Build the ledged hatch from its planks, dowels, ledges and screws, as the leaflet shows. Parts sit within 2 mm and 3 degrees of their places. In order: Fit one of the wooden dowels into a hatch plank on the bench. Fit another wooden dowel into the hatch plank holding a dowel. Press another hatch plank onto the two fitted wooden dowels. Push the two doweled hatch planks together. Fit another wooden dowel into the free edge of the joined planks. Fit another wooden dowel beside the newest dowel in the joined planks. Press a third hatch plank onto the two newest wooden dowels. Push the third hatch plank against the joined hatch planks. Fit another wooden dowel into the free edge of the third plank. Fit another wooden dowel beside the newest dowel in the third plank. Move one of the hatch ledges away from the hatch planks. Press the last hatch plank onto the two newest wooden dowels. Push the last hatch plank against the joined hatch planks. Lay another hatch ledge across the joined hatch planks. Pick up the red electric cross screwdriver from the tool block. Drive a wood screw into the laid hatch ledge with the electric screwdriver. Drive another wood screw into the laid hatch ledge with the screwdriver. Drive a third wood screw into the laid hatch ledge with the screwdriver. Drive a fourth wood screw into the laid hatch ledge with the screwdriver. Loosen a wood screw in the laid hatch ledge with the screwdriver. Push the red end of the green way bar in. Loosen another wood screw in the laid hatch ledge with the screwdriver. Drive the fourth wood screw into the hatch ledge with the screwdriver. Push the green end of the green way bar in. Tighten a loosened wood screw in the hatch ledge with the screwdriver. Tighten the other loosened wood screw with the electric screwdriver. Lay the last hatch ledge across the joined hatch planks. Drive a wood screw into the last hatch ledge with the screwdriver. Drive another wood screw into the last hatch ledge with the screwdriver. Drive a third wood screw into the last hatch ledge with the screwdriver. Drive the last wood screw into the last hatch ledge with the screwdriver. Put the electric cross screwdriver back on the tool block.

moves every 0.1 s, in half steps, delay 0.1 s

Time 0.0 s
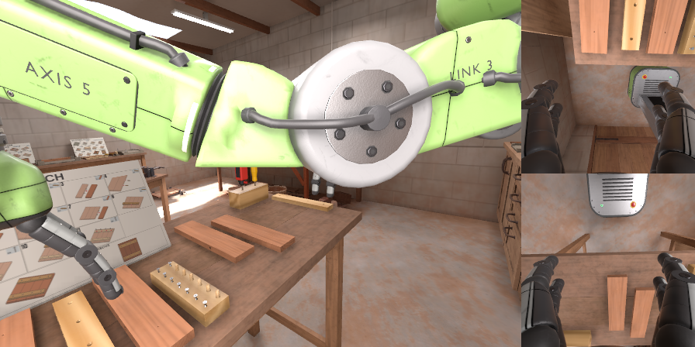C511 R544534390500600500433500425126t518426647i518574647m482574647r482426647e614497372 L441534292500600500567500575126t518574647i518426647m482426647r482574647e514495299

R503500500 L503498500
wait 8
L501500504501502502500t500499500i500501500m500501500r500499500
L491508526505516506500t500494500i500506500m500506500r500494500
L478516552513532513500t500488500i500512500m500512500r500488500
L468524574521548516500t500489500i500512500m500512500r500488500
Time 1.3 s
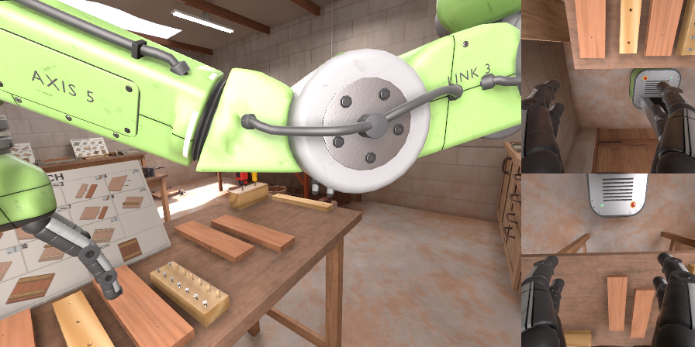C511 R544534390500600500433500425126t518426647i518574647m482574647r482426647e614497372 L439536297497600504574500567119t518567647i518433647m482433647r482567647e514498299

L465530583525558518500t500491500i500511500m500511500r500489500
L474534579530564517500t500494500i500511500m500511500r500489500
L486534564533564514500t500495500i500511500m500511500r500489500
L503534541535564510500t500495500i500511500m500511500r500489500
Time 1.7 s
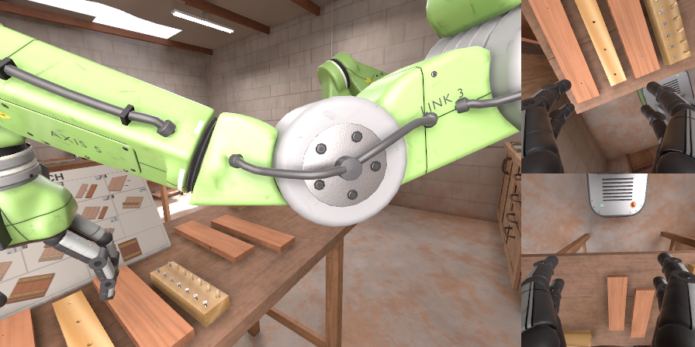C511 R544534391500600500433500425126t518426647i518574647m482574647r482426647e614497372 L433543313493596526596499529094t518557647i518447647m482447647r482553647e511504300

L519534520535562507500t500493500i500511497m500511497r500489497e497504487
L540532495534560503500t500492500i500511493m500511493r500489493
L558530473531558500500t500491500i500512487m500512487r500488487
L573532453530556496500t500491497i500512487m500512487r500488487
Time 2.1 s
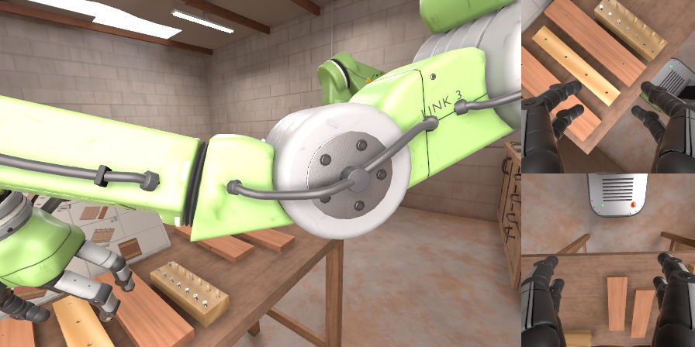C511 R544534390500600500433500426126t518426647i518574647m482574647r482426647e614497372 L438549315504589546600500491073t518549647i518460642m482460642r482540642e511504297

L579530445528554493500t500491493i500511491m500511491r500489491
L570526450524546491500t500492490i500510496m500510496r500490496
L553518464516534492500t500489487i500509499m500509499r500491499
L529508481508520494500t500489490i500511499m500511499r500489499
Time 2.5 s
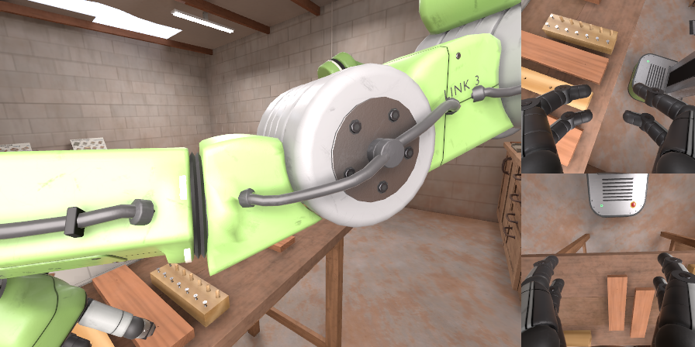C511 R544534390500600500433500425126t518426647i518574647m482574647r482426647e614497372 L454555305527577557590501456044t518535636i518475631m482475631r482525631e510498292

L513502494t500491494i500506499m500506499r500494499
Lt500494499i500505500m500505500r500495500
Lt500495500
Lt500495500i500502500m500502500r500498500
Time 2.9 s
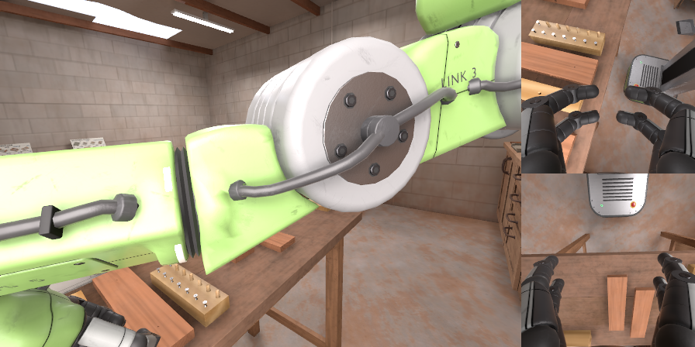C511 R544534390500600500433500425126t518426647i518574647m482574647r482426647e614497372 L455555304531576557588500453027t518525631i518482631m482482631r482518631e509496291

L502498499t500493500
Lt500494500
Lt500498499i500503499m500503499r500497499 B501497500
Lt500495497i500509496m500509496r500491496 B505488500
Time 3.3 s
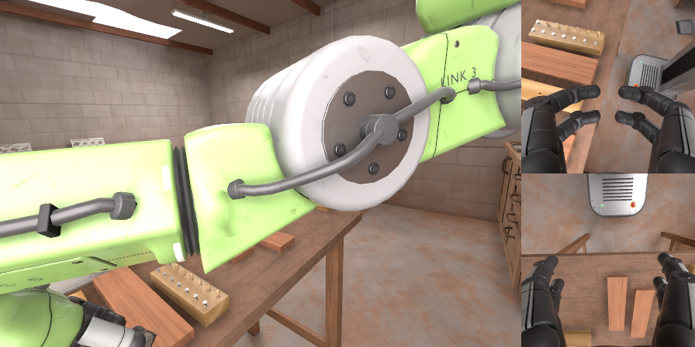C511 R544534390500600500433500425126t518426647i518574647m482574647r482426647e614497373 L455555304531576557588500453019t518518631i518483630m482483630r482517630e509496291

Lt500499499i500502499m500502499r500498499 B510475501
Lt500499501i500497501m500497501r500503501 B515461501
B518451501
B522443501
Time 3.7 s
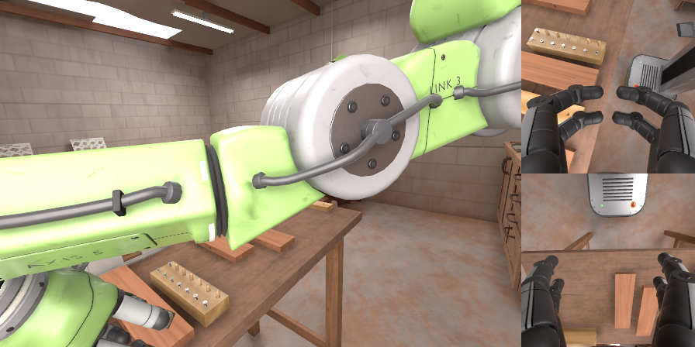C511 R549534404500600500433500425126t518426647i518574647m482574647r482426647e620497387 L461555317531576557588500453016t518517630i518484630m482484630r482516630e515496306

B523440501
B523439501
B521443501
B519450501
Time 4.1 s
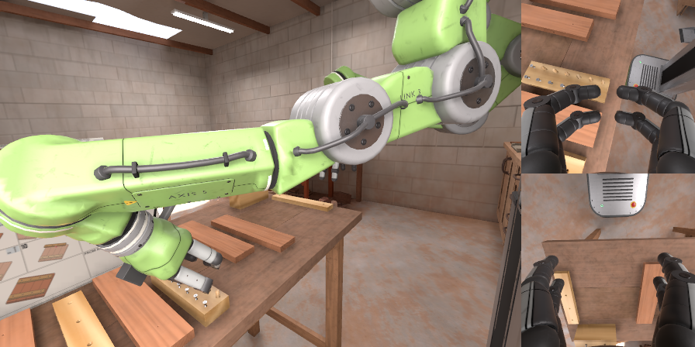C511 R558534430500600500434500425126t518426647i518574647m482574647r482426647e629497411 L471555343530577557588500453018t518517631i518483630m482483630r482517630e524496330

B516460501
B511472501
B505486500
hold
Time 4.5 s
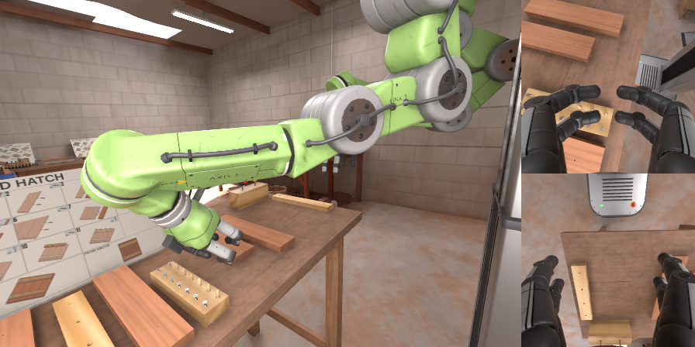C511 R563534443500600499434499425126t518426647i518574647m482574647r482426647e633497424 L476555356530577556588500453018t518517631i518483630m482483630r482517630e529496342

hold
hold
hold
hold
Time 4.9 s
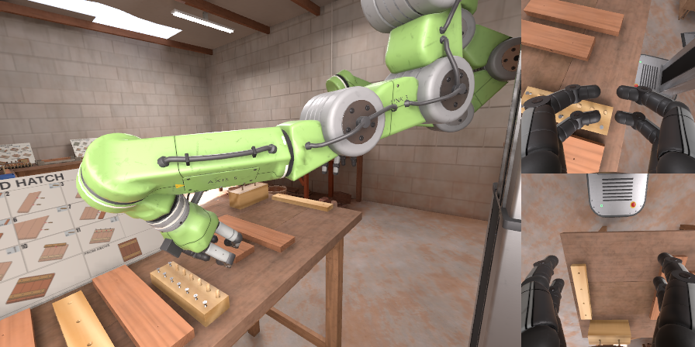C511 R562534440500600500434500425126t518426647i518574647m482574647r482426647e633497424 L475555353530576557588500453018t518517631i518483630m482483630r482517630e529496342

hold
hold
hold
hold
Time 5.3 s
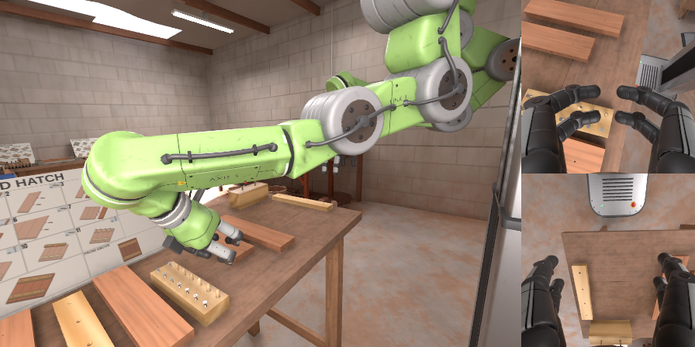C511 R563534442500600500434500425126t518426647i518574647m482574647r482426647e633497424 L475555355530577557588500453018t518517631i518483630m482483630r482517630e529496342

L499526496
L497552497
L499562498500502500500
L497554500
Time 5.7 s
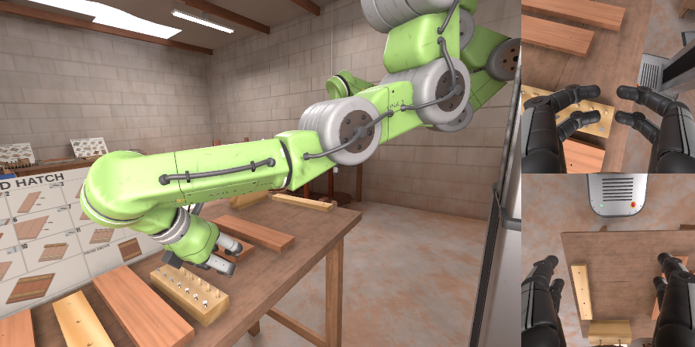C511 R563534441500600500434500425126t518426647i518574647m482574647r482426647e633497424 L474562354531576557588500453018t518517631i518483630m482483630r482517630e528499342

L500532500
L502510499
hold
L503498500
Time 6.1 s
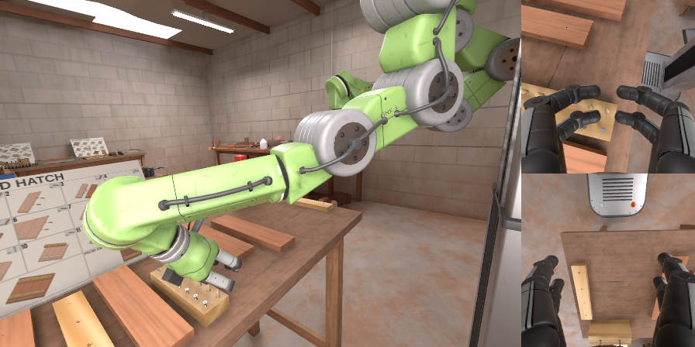C511 R563534441500600500434500425126t518426647i518574647m482574647r482426647e633497424 L474568354531576557588499452018t518517631i518483630m482483630r482517630e526503341

L503500500
L503516500
L503530500
L503532500
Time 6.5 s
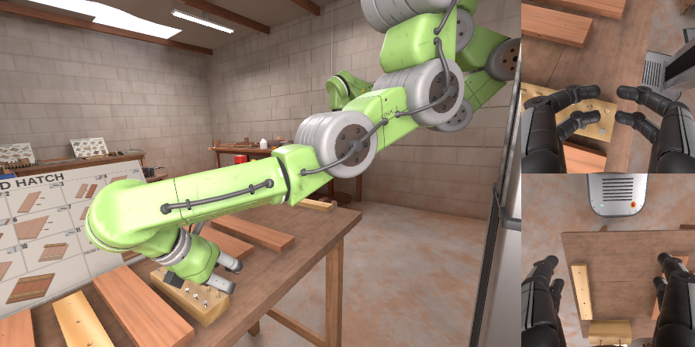C511 R563534441500600500434500425126t518426647i518574647m482574647r482426647e633497424 L474571354531576557588500452018t518517631i518483630m482483630r482517630e526505341

L501526502
L503514500500500503500
L503504500
hold
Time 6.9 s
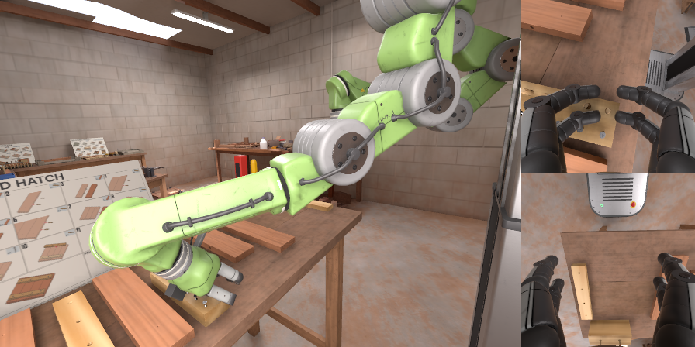C511 R563534441500600500434500425126t518426647i518574647m482574647r482426647e633497424 L474575354531577557588500452018t518517631i518483630m482483630r482517630e526507341

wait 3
L503498500
hold
hold
L503496500t500494500i500505500m500505500r500495500
hold
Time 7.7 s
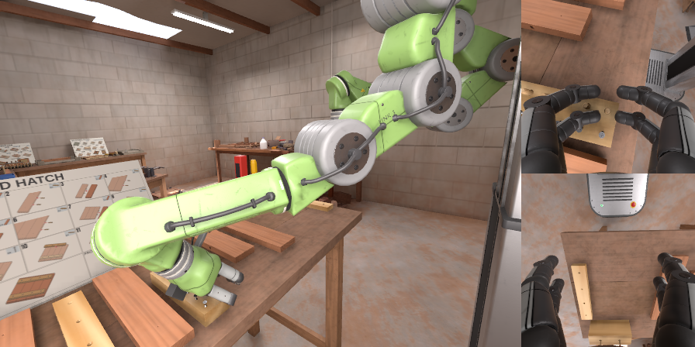C511 R563534441500600500434500425126t518426647i518574647m482574647r482426647e633497424 L474575354530577557588500452017t518517631i518483630m482483630r482517630e526507341

L503498500t500495500i500505500m500505500r500495500
Lt500497500i500505500m500505500r500495500
Lt500497500i500505500m500505500r500495500
Lt500497500i500505500m500505500r500495500
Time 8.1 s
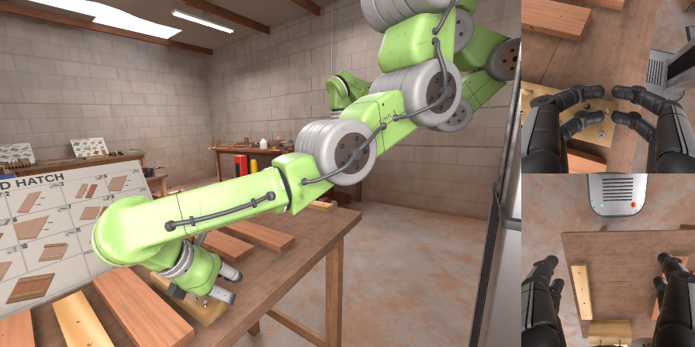C511 R563534441500600500434500425126t518426647i518574647m482574647r482426647e633497424 L474575354530577557588500452005t518510631i518489631m482489631r482511631e526507341

Lt500496500i500505500m500505500r500495500
Lt500496500i500504500m500500499r500500499
L503490500t500500499i500501499m500502498r500498498
L503474500t500500498i500502498m500504497r500495497
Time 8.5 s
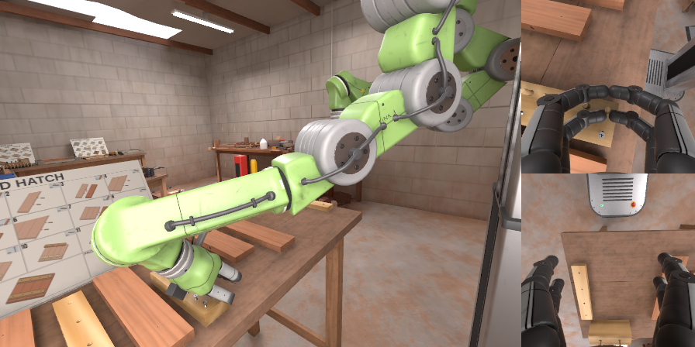C511 R563534441500600500434500425126t518426647i518574647m482574647r482426647e633497424 L474575354530577557588500452000t518507631i518493631m482491631r482509631e526507341

L503460503r500495498
L505456509t500498498i500503498m500506497r500494497
L507462528496502501500t500499499m500505497r500495497
L510472556491504505500i500502499m500505498r500496498
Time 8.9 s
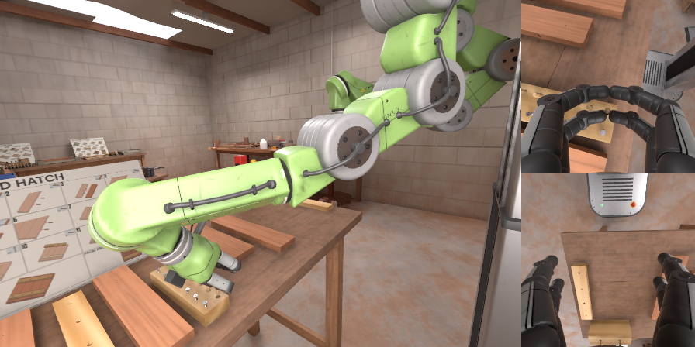C511 R563534441500600500434500425126t518426647i518574647m482574647r482426647e633497424 L474567355530577556588501452000t518507630i518494630m482491631r482509631e529504343

L515482584486506509500t500499500
L519492604484506508500e545514541
L521498613482506510500
L521500616483508511500
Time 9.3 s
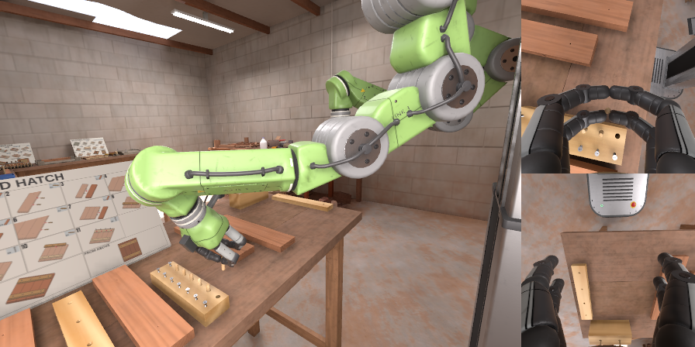C511 R563534441500600500434500425126t518426647i518574647m482574647r482426647e633497424 L477565372528584546586500449000t518508630i518494630m482491631r482509631e537507351

L519500614485508513500
L519500614483508514500
L519500614483506514500
L519498614485506513500
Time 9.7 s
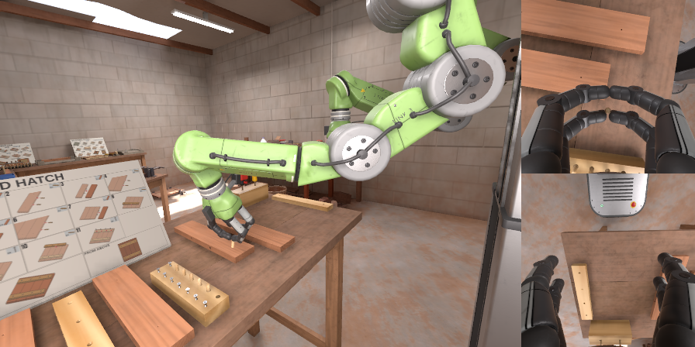C511 R563534441500600500434500425126t518426647i518574647m482574647r482426647e633497424 L480565396522592532583500444000t518508630i518494630m482491631r482509631e541510357

L519500614485506513500
L518500615483508514500
L518500615483508514500
L518500615485506513500
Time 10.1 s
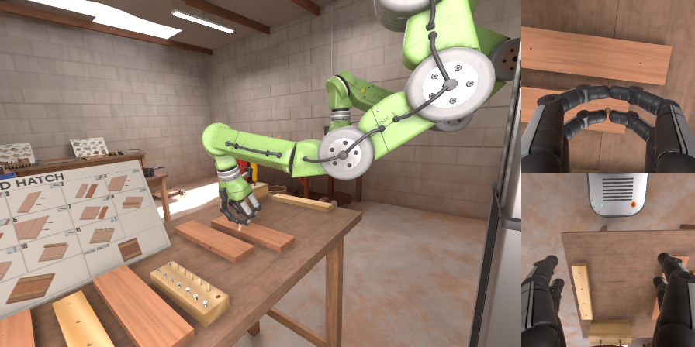C511 R563534441500600500434500425126t518426647i518574647m482574647r482426647e633497424 L483565416516596521580500440000t518508630i518494630m482491631r482509631e539511364

L519500614486506514500
L519500614484508516500
L520506608486508514500e483474582
L518516602487506513500e484470584
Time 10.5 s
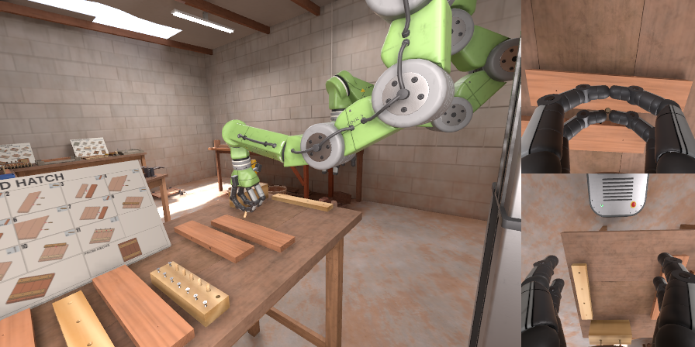C511 R563534441500600500434500425126t518426647i518574647m482574647r482426647e633497424 L487566442506600507576499436000t518508630i518494630m482491631r482509631e534506383

L513530578491504510500
L508546548494504508500
L504556520
L505558509
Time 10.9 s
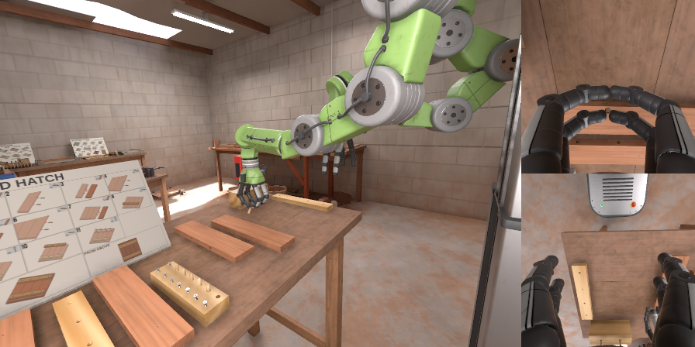C511 R563534442500600500434500425126t518426647i518574647m482574647r482426647e633497424 L489574456500600499574499433000t518508630i518494630m482491631r482509631e532504393

L507548505
L508536506
L510524509
L510522509
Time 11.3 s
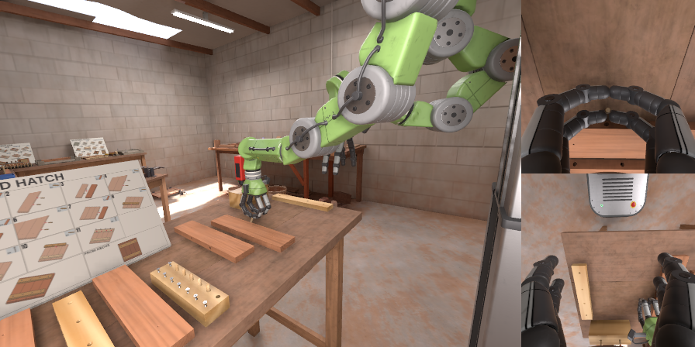C511 R563534441500600500434500425126t518426647i518574647m482574647r482426647e633497424 L490583458500600500574500433000t518508630i518494630m482491631r482509631e532505395

L508516506
L504508502
hold
hold
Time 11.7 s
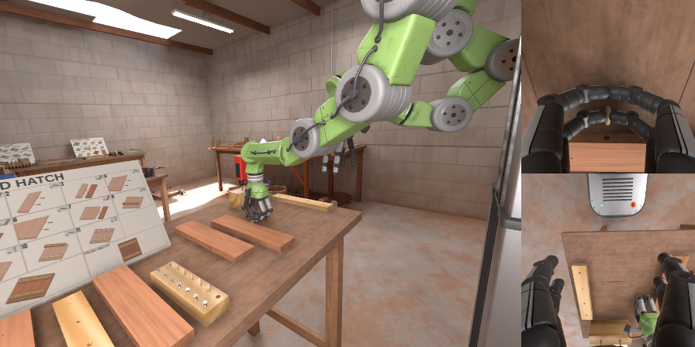C511 R563534442500600500434500425126t518426647i518574647m482574647r482426647e633497424 L492585460500600500574500433000t518508630i518494630m482491631r482509631e532505396

L494494492
L488488486
L487488485
L489494483
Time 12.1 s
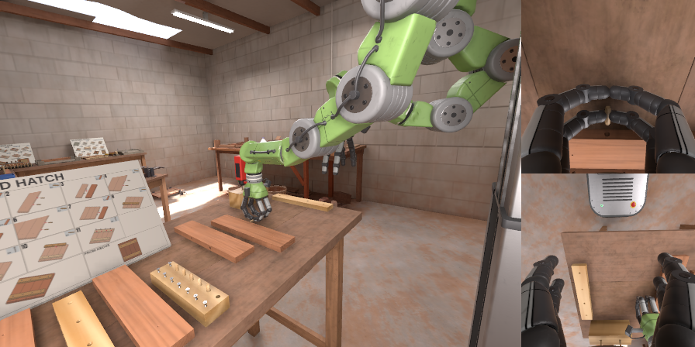C511 R563534442500600500434500425126t518426647i518574647m482574647r482426647e633497424 L490584458500600500574500433000t518508630i518494630m482491631r482509631e531506395

L490498488
L491498489
L495498491
L495498491
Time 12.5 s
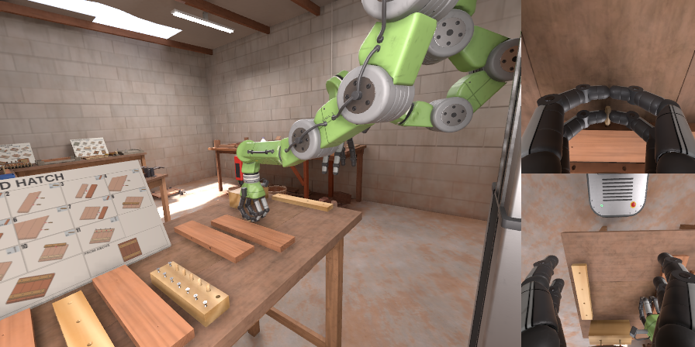C511 R563534441500600500434500425126t518426647i518574647m482574647r482426647e633497424 L488584456500600500574500433000t518508630i518494630m482491631r482509631e531506393

L496500493
L496498495
L499498496
hold
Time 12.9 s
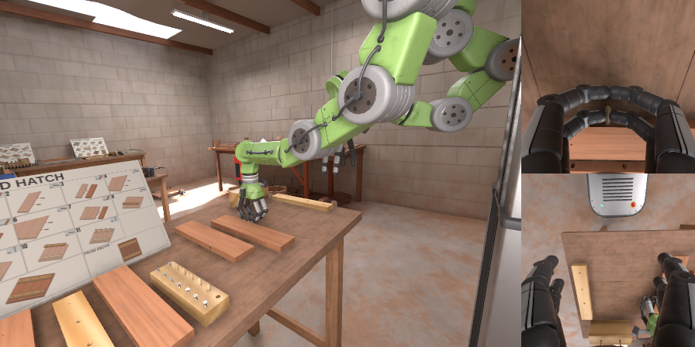C511 R563534442500600500434500425126t518426647i518574647m482574647r482426647e633497424 L487584455500600500574500433000t518508630i518494630m482491632r482509631e531506393

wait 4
L500498497
hold
hold
hold
L500496497t500500499i500500499m500503497r500496497
L500494497t500504500i500496500m500499498r500501498
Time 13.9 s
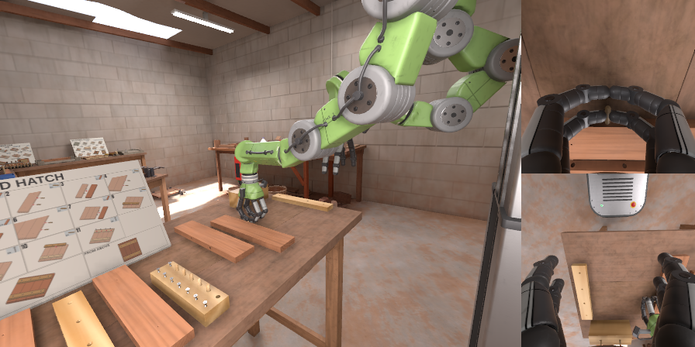C511 R563534442500600500434500425126t518426647i518574647m482574647r482426647e633497424 L487584455500600500574500433000t518508630i518494630m482491632r482509631e531506393

Lt500508501i500491501m500494499r500506499
L502492499t500508501i500490501m500493500r500508500
L502474496
L498454488502498499500
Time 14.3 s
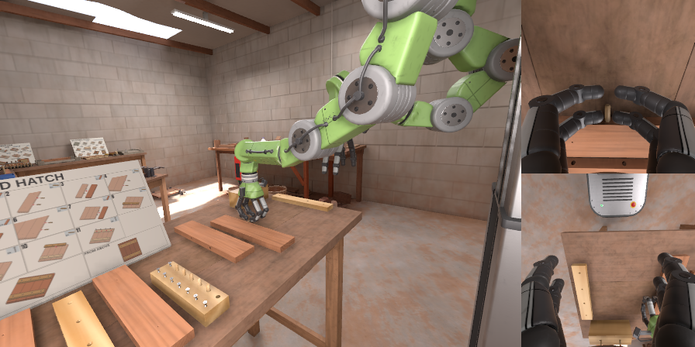C511 R563534441500600500434500425126t518426647i518574647m482574647r482426647e633497424 L487583455500600500574500433014t518515631i518486630m482486631r482515630e531506393

L493452467505498496500r500501500
L489464439509496492500m500499500
L483478410514494488500
L480486392516492484500
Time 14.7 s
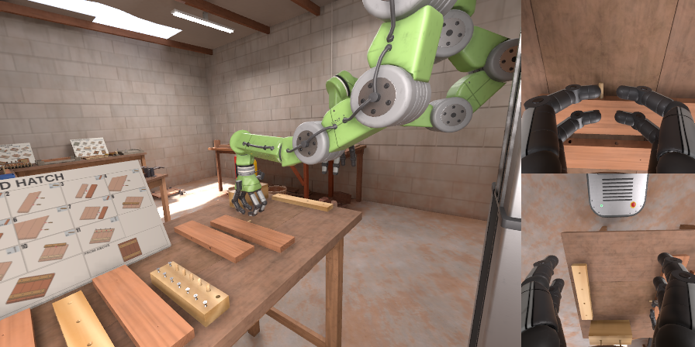C511 R563534442500600500434500425126t518426647i518574647m482574647r482426647e633497424 L485573444504600507576501435017t518517631i518483630m482483631r482517631e533509382

L478492383517492483500
L477494381517492483500e512510430
L477494384516492484500
L477492384517492486500
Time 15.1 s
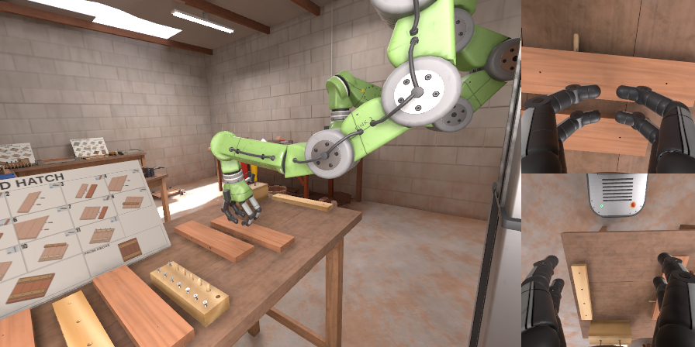C511 R563534441500600500434500425126t518426647i518574647m482574647r482426647e633497424 L481572424513597519580501439017t518517631i518483630m482483631r482517631e536512370

L478494383518492485500
L478494383518492485500
L478494383517494486500
L478494383518494487500
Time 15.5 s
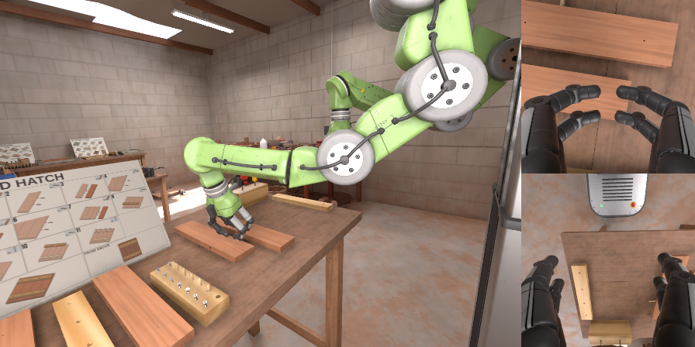C511 R563534441500600500434500425126t518426647i518574647m482574647r482426647e633497424 L476570397522591534583501444017t518517631i518483630m482483631r482517631e537512357

L478494383518492487500
L478494383518492487500
L478494386518492487500
L480494392518494487500
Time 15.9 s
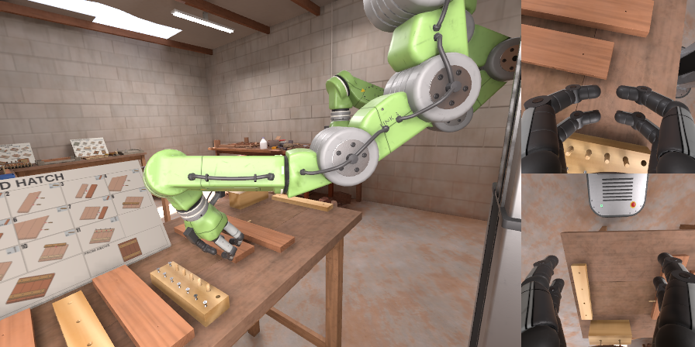C511 R563534441500600500434500425126t518426647i518574647m482574647r482426647e633497424 L471569374527583548586501450017t518517631i518483630m482483631r482517631e531509350

L486494418512496490500
L491496445508498494500
L495498463505498496500
R504500502 L496496470505498496500
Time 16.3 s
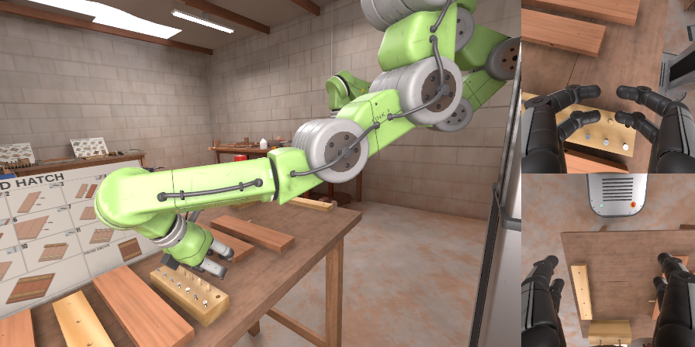C511 R562534441500600500434500425126t518426647i518574647m482574647r482426647e633497424 L469568361530577556588500452017t518517631i518483630m482483631r482517631e524506343

L499496480
hold
hold
hold
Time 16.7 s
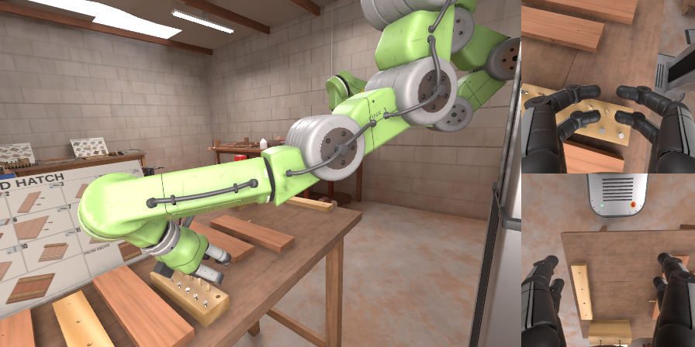C511 R563534441500600500434500425126t518426647i518574647m482574647r482426647e633497424 L468568359531576557588500452017t518517631i518483630m482483631r482517631e522505342

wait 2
L504498502
L503500503
Le501490502
hold
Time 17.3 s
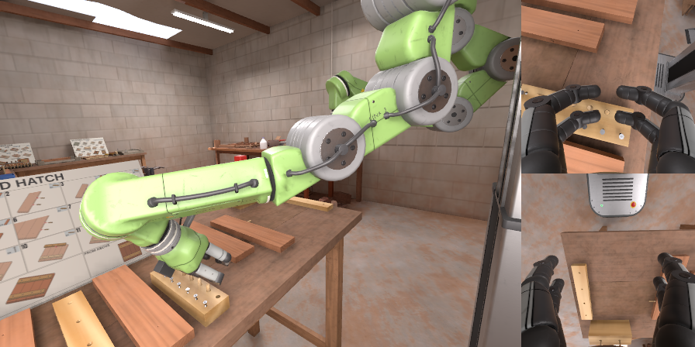C511 R563534441500600500434500425126t518426647i518574647m482574647r482426647e633497424 L468568359531577556588500452017t518517631i518483630m482483631r482517631e522505342

hold
hold
L503514500
L503530500
